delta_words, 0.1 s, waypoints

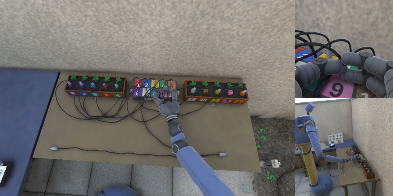R 86 850 439, -19 8 98, 98 -8 20, 0, tips 0 -13 159, 15 5 158, -15 13 160. Base. Camera 927, -1 91 41, 100 1 0

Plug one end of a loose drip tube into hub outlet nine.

R down 4 tipaway 0 open 9t500493499i500514501m500506499 B500500500
